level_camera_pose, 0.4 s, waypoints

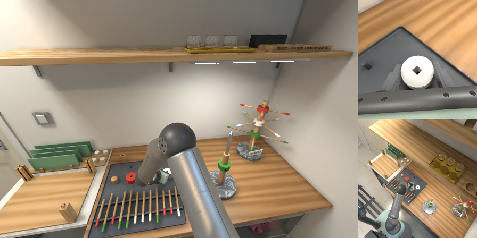R -67 698 571, 40 65 65, 85 0 -52, 58. Base. Head -9 30. Camera 724, 0 51 86, 100 0 0
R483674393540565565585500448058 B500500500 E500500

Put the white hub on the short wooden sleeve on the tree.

R487662392541565564584500445048
